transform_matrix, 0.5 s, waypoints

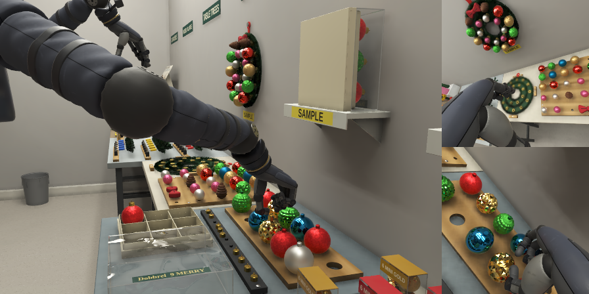R 552 -435 66, 0 0 -100, 99 -16 0, 8, tips 17 31 106, 18 63 108, 6 44 74, -10 40 65, -22 39 59. L 559 170 427, 0 0 -100, -100 0 0, 96, tips 15 12 123, 21 -106 124, 4 -106 125, -13 -107 122, -28 -104 102. Base. Camera -111 -965 377, 68 72 -18, 73 -69 0
right matrix: 0.161 0.987 -0.001 0.552 0.987 -0.161 -0.005 -0.435 -0.005 0.000 -1.000 0.066; gripper: 0.008; thumb: 0.017 0.031 0.106; index: 0.018 0.063 0.108; middle: 0.006 0.044 0.074; ring: -0.010 0.040 0.065; little: -0.022 0.039 0.059
left matrix: 0.000 -1.000 -0.003 0.559 -1.000 0.000 0.000 0.170 0.000 0.003 -1.000 0.427; gripper: 0.096; thumb: 0.015 0.012 0.123; index: 0.021 -0.106 0.124; middle: 0.004 -0.106 0.125; ring: -0.013 -0.107 0.122; little: -0.028 -0.104 0.102
base: 0.000 0.000 0.000

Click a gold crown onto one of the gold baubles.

right matrix: 0.671 0.742 -0.002 0.551 0.742 -0.671 -0.001 -0.435 -0.002 -0.001 -1.000 0.070; index: 0.017 0.063 0.108; ring: -0.010 0.040 0.066; little: -0.021 0.039 0.060
left matrix: 0.000 -1.000 -0.002 0.559 -1.000 0.000 0.000 0.170 0.000 0.002 -1.000 0.427
